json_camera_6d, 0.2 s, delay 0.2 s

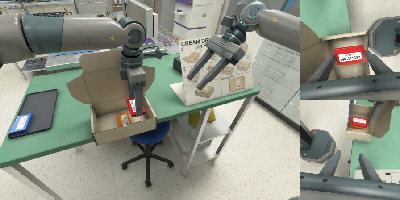R 171 -71 553, -58 73 36, -33 -62 71, 59. L -56 14 568, -1 76 64, 34 61 -72, 93. Base. Camera 488, 0 -76 -65
{"right": {"position": [0.171, -0.071, 0.553], "rotation": [-0.746, -0.292, -0.599, -0.331, -0.617, 0.714], "gripper": 0.059}, "left": {"position": [-0.056, 0.014, 0.568], "rotation": [0.942, -0.211, 0.262, 0.337, 0.609, -0.719], "gripper": 0.093}, "base": [0.000, 0.000, 0.000]}

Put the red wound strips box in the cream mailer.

{"right": {"position": [0.169, -0.071, 0.552], "rotation": [-0.746, -0.292, -0.599, -0.332, -0.617, 0.714], "gripper": 0.059}, "left": {"position": [-0.049, 0.012, 0.571], "rotation": [0.941, -0.218, 0.258, 0.337, 0.614, -0.713], "gripper": 0.091}, "base": [0.000, 0.000, 0.000]}
